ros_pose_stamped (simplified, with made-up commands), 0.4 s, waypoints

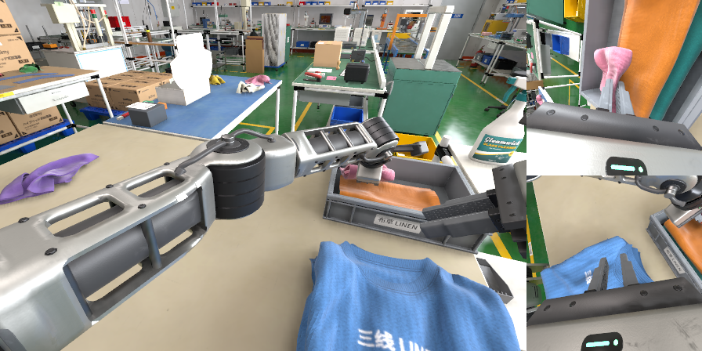R 423 -106 212, 18 70 -69, 97 -23 3, 22. L 709 -48 106, 69 -13 -72, -72 0 -69, 8. Base. Head 20 34. Camera 123 31 448, 77 28 -57, 34 -94 0
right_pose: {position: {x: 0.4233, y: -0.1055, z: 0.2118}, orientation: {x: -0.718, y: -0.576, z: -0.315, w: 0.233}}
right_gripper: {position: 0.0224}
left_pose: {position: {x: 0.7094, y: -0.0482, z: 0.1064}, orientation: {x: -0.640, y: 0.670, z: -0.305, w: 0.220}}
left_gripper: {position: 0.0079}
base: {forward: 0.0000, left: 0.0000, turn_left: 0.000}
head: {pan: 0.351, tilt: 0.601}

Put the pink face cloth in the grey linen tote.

right_pose: {position: {x: 0.4232, y: -0.1057, z: 0.2116}, orientation: {x: -0.718, y: -0.576, z: -0.315, w: 0.233}}
left_pose: {position: {x: 0.6864, y: -0.0485, z: 0.0868}, orientation: {x: -0.665, y: 0.687, z: -0.248, w: 0.157}}
left_gripper: {position: 0.0042}
base: {forward: 0.0001, left: 0.0000, turn_left: 0.000}
